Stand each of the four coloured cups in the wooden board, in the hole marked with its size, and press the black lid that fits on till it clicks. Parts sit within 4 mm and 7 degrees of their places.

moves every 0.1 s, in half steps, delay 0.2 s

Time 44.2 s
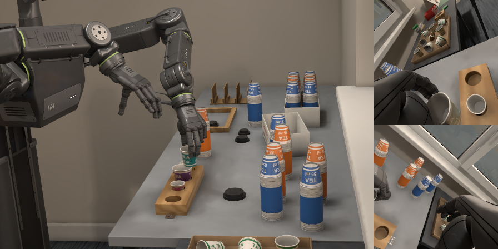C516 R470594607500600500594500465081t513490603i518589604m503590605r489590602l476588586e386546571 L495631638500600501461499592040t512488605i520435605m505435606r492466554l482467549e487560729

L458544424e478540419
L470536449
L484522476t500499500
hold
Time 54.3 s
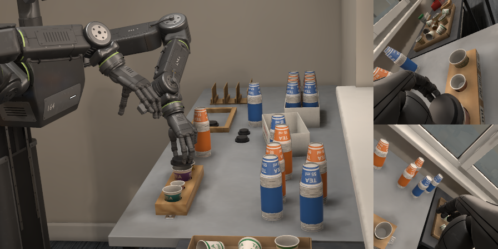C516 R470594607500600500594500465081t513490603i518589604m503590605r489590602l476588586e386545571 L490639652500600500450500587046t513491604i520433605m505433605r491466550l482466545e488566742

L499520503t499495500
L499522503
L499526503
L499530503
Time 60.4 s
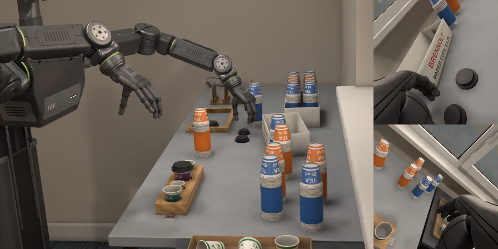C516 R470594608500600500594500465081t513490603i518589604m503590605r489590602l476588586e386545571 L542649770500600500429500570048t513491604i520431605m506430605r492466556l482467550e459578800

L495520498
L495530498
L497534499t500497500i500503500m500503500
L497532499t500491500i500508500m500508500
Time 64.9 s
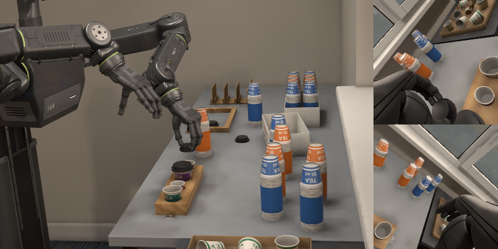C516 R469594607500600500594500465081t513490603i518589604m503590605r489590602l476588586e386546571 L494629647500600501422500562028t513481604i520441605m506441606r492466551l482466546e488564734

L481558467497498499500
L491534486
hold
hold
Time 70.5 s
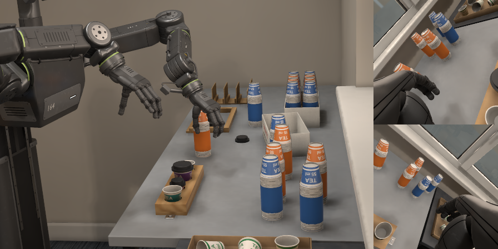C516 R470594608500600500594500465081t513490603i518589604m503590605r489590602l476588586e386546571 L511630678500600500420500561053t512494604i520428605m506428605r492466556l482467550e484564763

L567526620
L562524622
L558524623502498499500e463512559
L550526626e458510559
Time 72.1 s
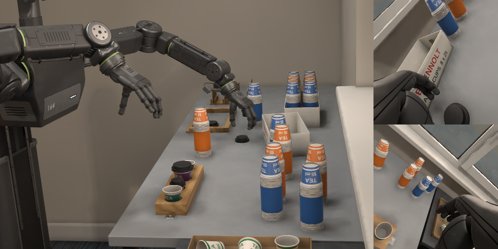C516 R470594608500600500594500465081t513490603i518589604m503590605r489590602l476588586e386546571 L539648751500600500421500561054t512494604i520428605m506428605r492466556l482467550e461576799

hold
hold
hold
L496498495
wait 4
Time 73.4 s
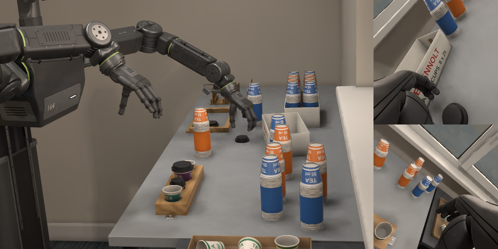C516 R470594608500600500594500465081t513490603i518589604m503590605r489590602l476588586e386546571 L538650750500600500421500561054t512494604i520428605m506428605r492466556l482467550e462576798

L497528499t500498500i500502500m500503500
L497518499t500494500i500502500m500502500r500500499l500500499
L497510499t500499500i500502500m500502500r500501500l500500501
Lt500496500i500505500m500505500
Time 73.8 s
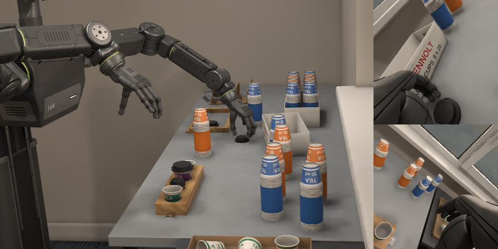C516 R470594608500600500594500465081t513490603i518589604m503590605r489590602l476588586e386546571 L538656750500600500421499561042t512488604i520434605m506433605r492466556l482467550e463578797

L497502499t500496500i500505500l500500501
Lt500496500i500504500m500505500
Lt500498500i499500500m500501500r500499500
Lt501496499i499500500m500502499r500499498l501500498
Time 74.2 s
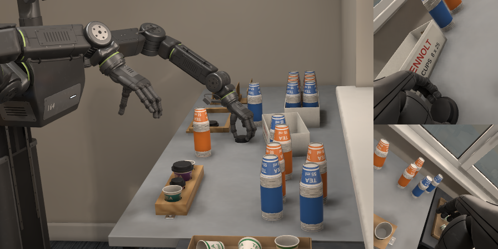C516 R470594608500600500594500465081t513490603i518589604m503590605r489590602l476588586e386546571 L538658750500600500421500561037t512486604i520437605m506436605r492467556l482468550e464578797

Lr500500497
Lt500495500i500502500m500503500l501500498
Lt500495500r500500498l500500498
L497488499497500499500r500500498
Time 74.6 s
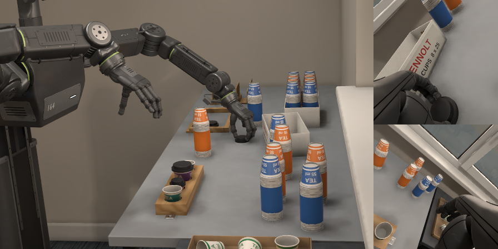C516 R470594608500600500594500465081t513490603i518589604m503590605r489590602l476588586e386546571 L538658750500600500421500561036t513485604i519437605m506436605r492466553l483468549e464578797

L496472495l500499498
L492452479t500495499i500503500m500504499r500499498
L487438454
L480436424
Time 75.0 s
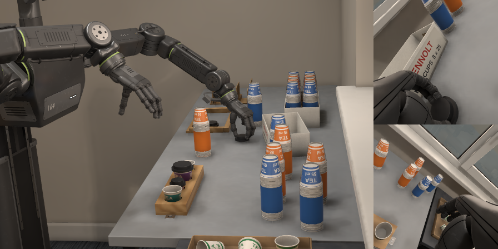C516 R470594608500600500594500465081t513490603i518589604m503590605r489590602l476588586e386546571 L538655750500600499421501561034t513484605i519438605m506437605r492467551l482467546e463578797

L473438401
L465444387
L460452378i500503499
L453462377t500494499
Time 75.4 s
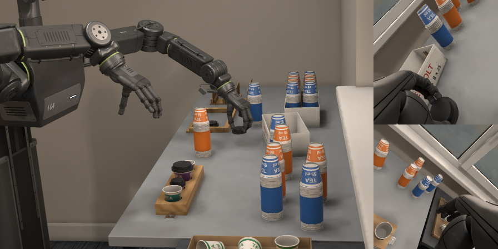C516 R470594608500600500594500465081t513490603i518589604m503590605r489590602l476588586e386546571 L535645737500600499421501561033t512484604i520438606m506438605r492466550l482467546e463575797

L448472376
L440480377
L435486379e545490444
L427490382e547488437
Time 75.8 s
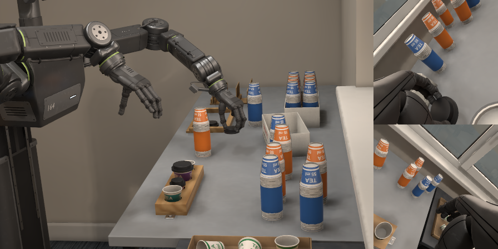C516 R470594608500600500594500465081t513490603i518589604m503590605r489590602l476588586e386546571 L527639716500600500421501561033t512484604i520438605m506438605r492466550l482466546e468573792

L423494388
L416494393
L411498395
L410498398
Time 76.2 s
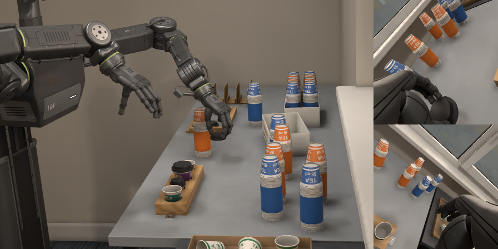C516 R470594608500600500594500465081t513490603i518589604m503590605r489590602l476588586e386546571 L516638696500600500421501561033t512484604i520438605m506438605r492466550l482467546e476571782

L410502399e541504405
L420504408
L433508421
L453508443
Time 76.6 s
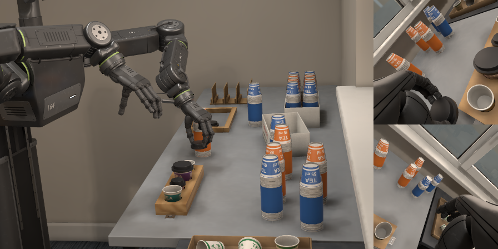C516 R470594608500600500594500465081t513490603i518589604m503590605r489590602l476588586e386545571 L501638679500600499421501561033t512484604i520438605m506438605r492466550l482467546e483572768

L473504468
Lt501495500
hold
hold
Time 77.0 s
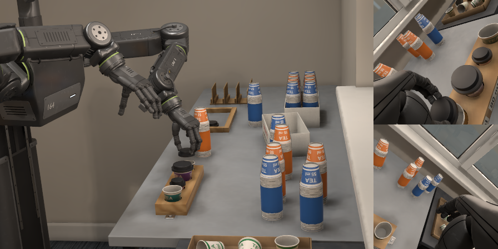C516 R470594607500600500594500465081t513490603i518589604m503590605r489590602l476588586e386545571 L493639669500600499421501561033t512484604i520438605m506438605r492466550l482467546e487574756

hold
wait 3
L500500504
hold
hold
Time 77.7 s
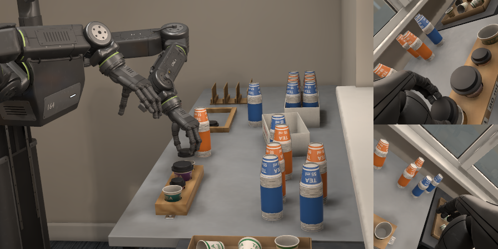C516 R470594608500600500594500465081t513490603i518589604m503590605r489590602l476588586e386545571 L493639669500600499421501561033t513484605i520438605m506438605r492466550l482467546e487574756

hold
hold
L500510500
L500520500502500499500
L500528500
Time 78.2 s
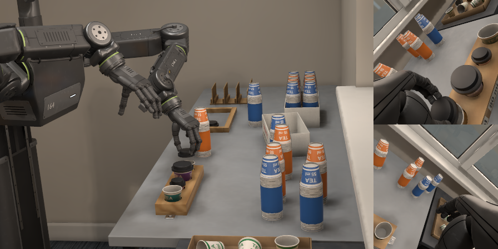C516 R470594608500600500594500465081t513490603i518589604m503590605r489590602l476588586e386545571 L493639669500600499421501561033t513484605i520438605m506438605r492466550l482467546e487574756

L498530501
L498526501
L499522503
L499520503e501506491
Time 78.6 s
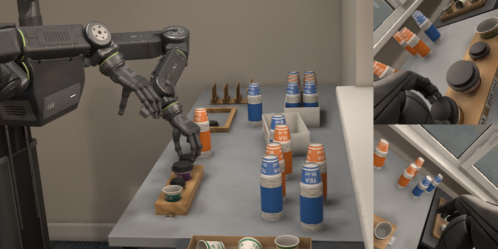C516 R470594608500600500594500465081t513490603i518589604m503590605r489590602l476588586e386545571 L494644669500600500421500561033t513484605i520438605m506438605r492466550l482466546e487576755

L499520503e501506491
L499524503
L499530503501500502500m500501501r499500500
L499528503m500502500
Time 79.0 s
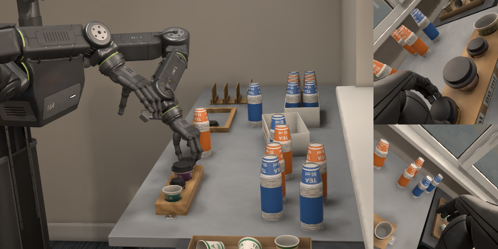C516 R469594608500600500594500465081t513490603i518589604m503590605r489590602l476588586e386546571 L494646669501600500421501561033t513484605i520438605m506438604r492466550l482467546e487578755

hold
hold
hold
hold
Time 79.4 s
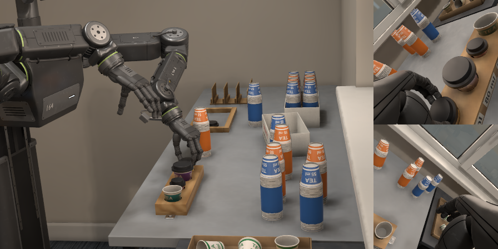C516 R469593608500600500594500465081t513490603i518589604m503590605r489590602l476588586e386546571 L494647669501600500421501561034t512485604i520439605m505439604r491466550l482467546e487578754

L498514505
L498502505t501495500i500501501
L499498503t500499500i500501500m500501500
L499498503t500501500i500500499m500500499
Lt500502500i500499500m500499500
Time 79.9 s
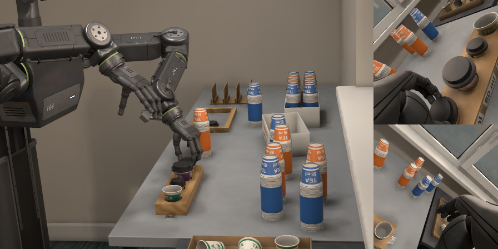C516 R470594607500600500594500465081t513490603i518589604m503590605r489590602l476588586e386546571 L494646669500600500421500561034t513485605i520438605m505438604r491466550l482467546e487578754

Lt500502500i500497500m500498500
Lt500503500i500497500m500497500
Lt500504500i500496500m500496500
Li500496500m500496501r500500502l500500501
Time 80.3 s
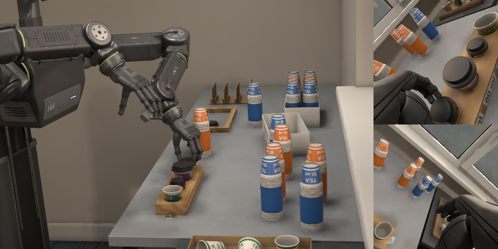C516 R470594608500600500594500465081t513490603i518589604m503590605r489590602l476588586e386546571 L494646669500600500421500561037t512487605i520437605m506437604r491466550l482467546e487578755

Lm500497501r500500503
Li500498501m500498501r500500504l500500502
Li500498501m500498501r500501502
Lr500500502
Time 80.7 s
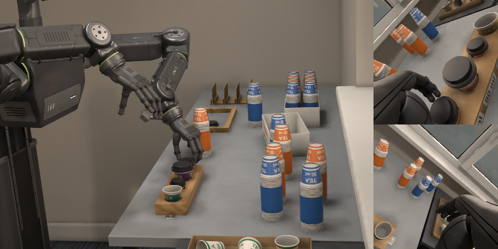C516 R470594608500600500594500465081t513490603i518589604m503590605r489590602l476588586e386546571 L494646669500600500421500561045t512490605i520433605m506433605r491466553l482467547e487578755

L499494503l500500501
L501478504l500500501
L507462506500502500500t500503500i500498500m500497500
L528454522500506500500t500507500i500494500m500493500l501500501
L549458539500512500500t500506500
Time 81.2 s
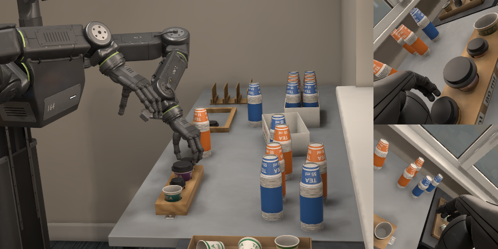C516 R470594608500600500594500465081t513490603i518589604m503590605r489590602l476588586e386546571 L494645669500600500421500561047t512490604i520431606m506431605r491466555l482467549e487577755

L577464561500516500500e478468571
L592472578500518500500l500501501e472468577
L599476591500518500500
L598484600499516498500
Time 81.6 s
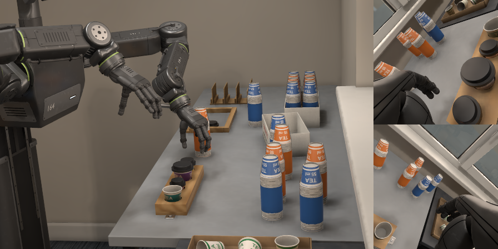C516 R470594607500600500594500465081t513490603i518589604m503590605r489590602l476588586e386546571 L501639675500600501424499565059t512496605i520425606m506425605r491466555l482467549e485572763

L588490608499516498500
L577498616499514498500
L560506625500512500500e456504570
L544514633500510500500e452510570
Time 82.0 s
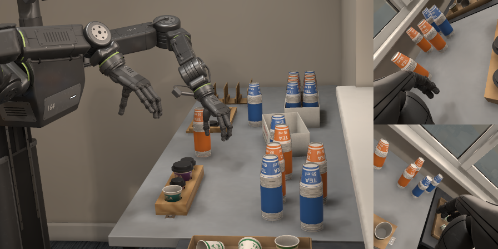C516 R470594608500600500594500465081t513490603i518589604m503590605r489590602l476588586e386546571 L517636691500600500431500573059t512497605i520425606m506424605r491466555l482468550e479569776

L526518636e444516573
L512520639e436518574
L497522638502504499500
L486520638
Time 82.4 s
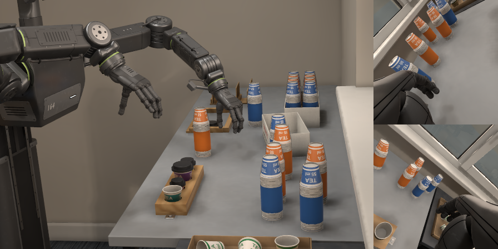C516 R470594608500600500594500465081t513490603i518589604m503590605r489590602l476588586e386546571 L526637712500600500436500577060t512497605i520425606m506424605r491466555l482468550e471571789

L477520637
L473518637500502500500
L469516638
L467512637
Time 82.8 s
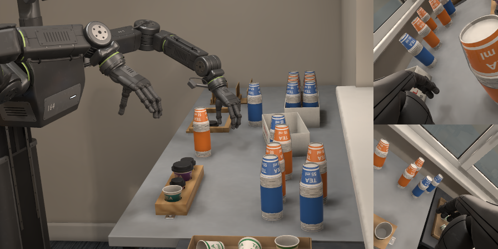C516 R470594608500600500594500465081t513490603i518589604m503590605r489590602l476588586e386546571 L525641736500600500437500578060t512497605i520425606m506424605r491466555l482468550e458575801

L464512636
L464512636
L467512637
L471512637e444516517
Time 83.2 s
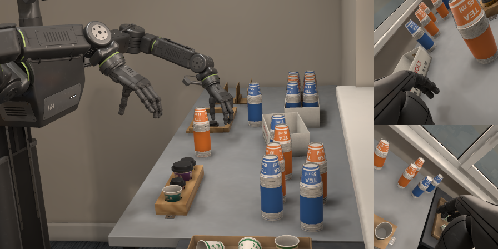C516 R470594608500600500594500465081t513490603i518589604m503590605r489590602l476588586e386546571 L520644759500600500437500578060t512497605i520425606m506424605r491466555l482468550e444578810

L475512636
L480512632
L486512615502502499500
L493508593502504499500
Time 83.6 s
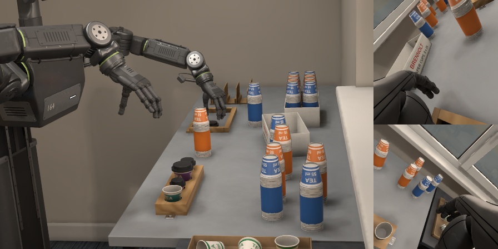C516 R470594608500600500594500465081t513490603i518589604m503590605r489590602l476588586e386546571 L515646783500600500437500578060t512497605i520425606m506424605r491466555l482468550e433581814

L496504557
L498502529
hold
L498498501
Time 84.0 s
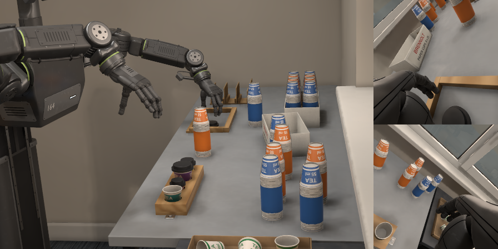C516 R470593608500600500594500465081t513490603i518589604m503590605r489590602l476588586e386546571 L514648799500600500438500579060t512497605i520425606m506424605r491466555l482468550e432581814

hold
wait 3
L497498497
hold
L497498497
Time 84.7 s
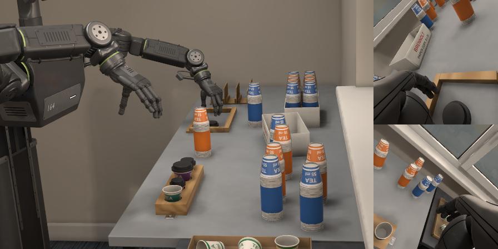C516 R470594608500600500594500465081t513490603i518589604m503590605r489590602l476588586e386546571 L514648801500600500439500579060t512497605i520425606m506424605r491466555l482468550e432581814

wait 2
L497510497
L497522497
L497532497
L499536498t500497500i500501500m500503500
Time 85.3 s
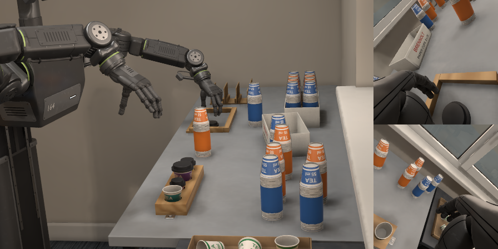C516 R470594608500600500594500465081t513490603i518589604m503590605r489590602l476588586e386546571 L514649801500600500439500579060t512497605i520425606m506424605r491466555l482468550e432581814

L498534501t500492500i500507500m500508500
L498530501t500489500i500510500m500512500
L497520499500500500500t500496500i500509500m500505500
L497510499t500496500i500504500m500505500
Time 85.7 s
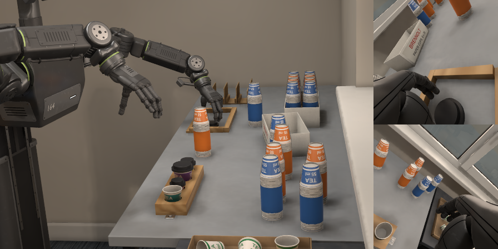C516 R470594608500600500594500465081t513490603i518589604m503590605r489590602l476588586e386546571 L514655800500600500439500579054t512494605i520427606m506427605r491466555l482468550e434581813

L497504499t500501500m500501500
Lt500495499i500502499m500504499r500500499l500499499
Lr500500497l501500498
Lt500494499i500503499l501500498
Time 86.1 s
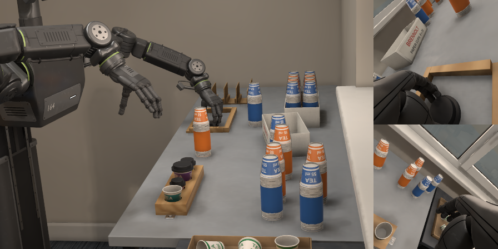C516 R470594608500600500594500465081t513490603i518589604m503590605r489590602l476588586e386546571 L514657800500600500439500579041t512489605i520435606m506435606r491466555l482468550e436581813

Lm500503500l501500498
Lr500500498l500500498
hold
hold
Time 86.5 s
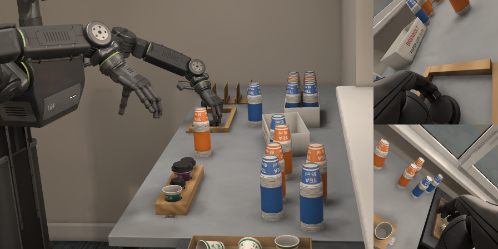C516 R470594608500600500594500465081t513490603i518589604m503590605r489590602l476588586e386546571 L514658800500600500439500579039t512488604i520436605m506435605r491466553l482467548e436581813

L500476494t501495500r500499499l500499499
L503454486500502500500
L512438459500504500500
L520438430500504500500
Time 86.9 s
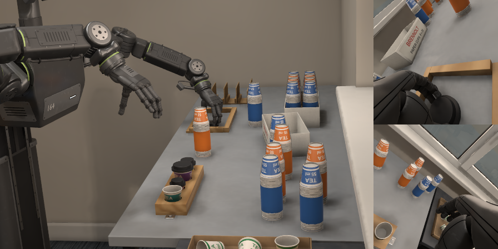C516 R470594608500600500594500465081t513490603i518589604m503590605r489590602l476588586e386546571 L514657800500600500439500579039t512488604i520436605m506436606r492466551l482467546e435581813

L528446399500504500500
L533456380500506500500
L534468369
L532474366500506500500
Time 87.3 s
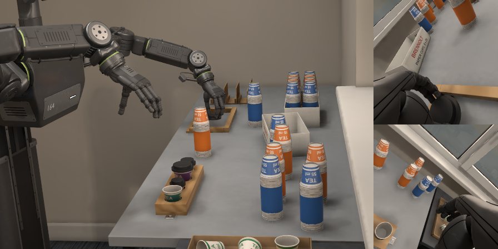C516 R470593608500600500594500465081t513490603i518589604m503590605r489590602l476588586e386546571 L517647790500600500440500580039t513488604i520436605m506436606r492465551l482466546e435580813

L527480363
L523482363499506498500
L516486361
L511486361497506499500
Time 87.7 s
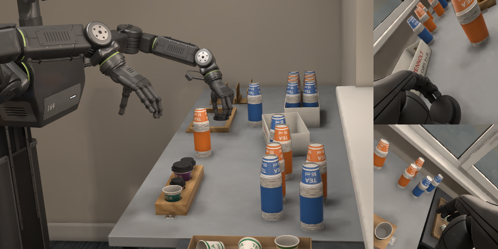C516 R470594608500600500594500465081t513490603i518589604m503590605r489590602l476588586e386546571 L523643768499600501443499582039t513488604i520436605m506436606r492465551l482466546e444578809

Re502502499 L506486359e568482455
L500488361498506501500e571478449
L496488360
L490488361499506498500
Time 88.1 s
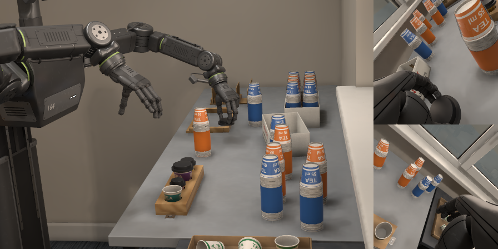C516 R470594608500600500594500465081t513490603i518589604m503590605r489590602l476588586e386546571 L526641745499600500445499584039t513488604i520436605m506436606r492465551l482466546e455576803

L485488360
L481488362499506498500
L477488361e566478419
L473488363500506500500e560476417
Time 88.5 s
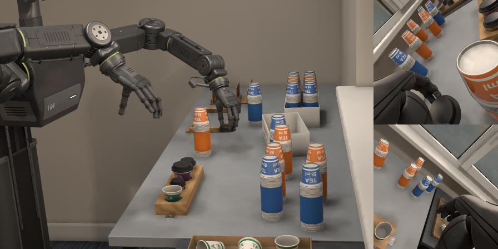C516 R470594608500600500594500465081t513490603i518589604m503590605r489590602l476588586e386546571 L525639721500600501448499585039t513488604i520436605m506436606r492465551l482466546e467573794

L469488364e558476410
L466486365498506501500e552484407
L459486366e546482403
L456486367497506499500t499495500m500503499
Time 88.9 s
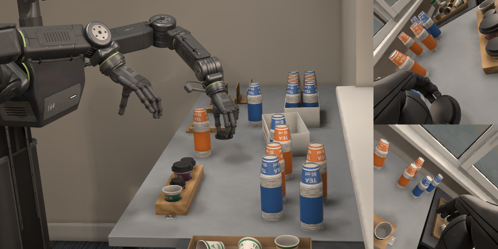C516 R470594608500600500594500465081t513490603i518589604m503590605r489590602l476588586e386546571 L521637697500600501451499587039t513488604i520436605m506436606r492465551l482466546e477569780

L452486368
L449488372499506498500
L443490374e524496390
L438492376498504501500e518498390
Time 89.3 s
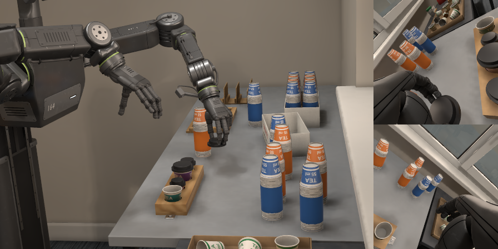C516 R470594608500600500594500465081t513490603i518589604m503590605r489590602l476588586e386546571 L515635675500600500453500588039t512488605i520436605m506436605r492465551l482466546e484566763

L434494377498504501500e511496389
L430494379498506501500
L427498380499506498500
L425502383499506498500
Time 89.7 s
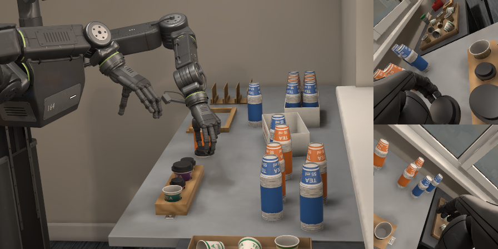C516 R470594608500600500594500465081t513490603i518589604m503590605r489590602l476588586e386546571 L505634653500600500455499589039t512488605i520436605m506436605r492465551l482466546e488565745

L426506385e484514384
L429512388498506501500e477516389
L443518402t501494499i499502500
L459522421498506501500
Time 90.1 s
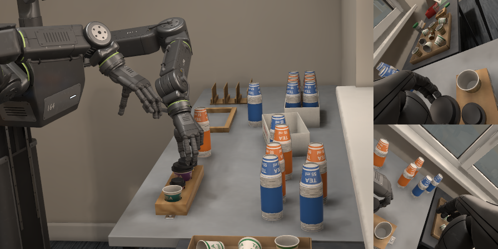C516 R470594607500600500594500465081t513490603i518589604m503590605r489590602l476588586e386546571 L493634632500600501458499591039t512488605i520436605m506436605r492465551l482466546e487567725

L476518454
hold
L497502497
hold
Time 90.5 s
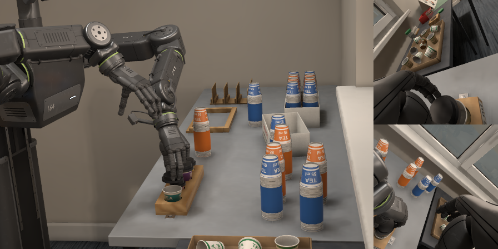C516 R469594607500600500594500465081t513490603i518589604m503590605r489590602l476588586e386546571 L485638618499600501461499592039t512488604i520436605m506436605r492465551l482466546e483570711

L499500503499500498500
hold
hold
hold
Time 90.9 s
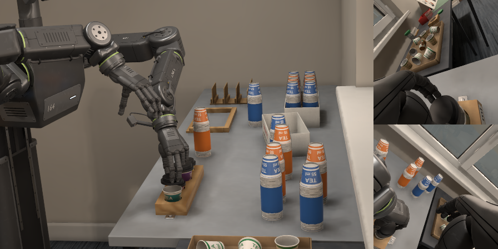C516 R470594608500600500594500465081t513490603i518589604m503590605r489590602l476588586e386546571 L485638617500600500461500592039t512488604i520436605m506436605r492465551l482466546e483571710

L500508506
L500518506
L498526507
L500526504
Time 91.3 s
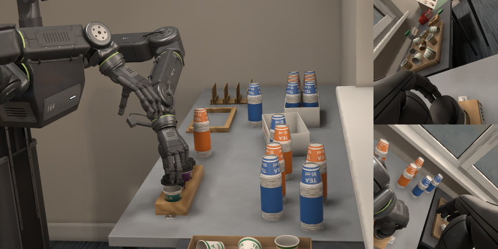C516 R470594607500600500594500465081t513490603i518589604m503590605r489590602l476588586e386546571 L485638617500600500461500592039t512488604i520436605m506436605r492465551l482466546e483571710

L499522503
L499518503
L499518503
L499520503
